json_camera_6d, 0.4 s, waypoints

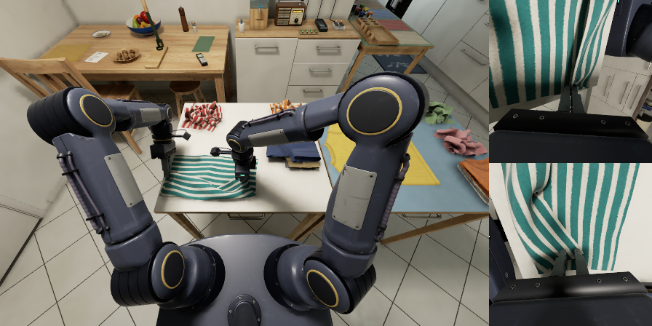R -7 50 680, 0 55 83, 0 -83 55, 15. L -297 41 687, 0 96 28, 0 28 -96, 2. Base. Head 0 56. Camera 1441, 0 -56 -83
{"right": {"position": [-0.007, 0.050, 0.680], "rotation": [-1.000, -0.002, 0.000, 0.002, -0.833, 0.553], "gripper": 0.015}, "left": {"position": [-0.297, 0.041, 0.687], "rotation": [1.000, -0.001, 0.004, 0.004, 0.284, -0.959], "gripper": 0.002}, "base": [0.000, 0.000, 0.000], "head": [-0.001, 0.979]}

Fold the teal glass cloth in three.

{"right": {"position": [-0.007, 0.054, 0.684], "rotation": [-1.000, -0.002, 0.000, 0.001, -0.833, 0.553], "gripper": 0.015}, "left": {"position": [-0.297, 0.041, 0.687], "rotation": [1.000, -0.001, 0.004, 0.004, 0.282, -0.959], "gripper": 0.000}, "base": [0.000, 0.000, 0.000], "head": [-0.002, 0.979]}
